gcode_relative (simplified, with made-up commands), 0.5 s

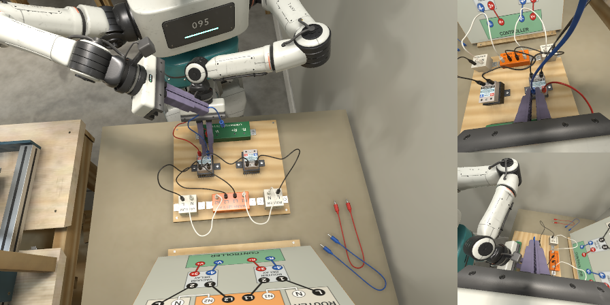R 400 -82 337, 21 68 -71, 96 -29 0, 2. L 394 -88 84, 53 -15 -83, -29 -96 -1, 10. Base. Camera 780 -145 930, -38 13 -91, 36 93 -2

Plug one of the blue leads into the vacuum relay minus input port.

T1 G91 G1 X0.0 Y0.0 Z0.0 A0.0 B0.0 C0.0 S0.0
T2 G91 G1 X0.8 Y0.4 Z8.9 A-0.2 B-0.4 C0.1 S0.1
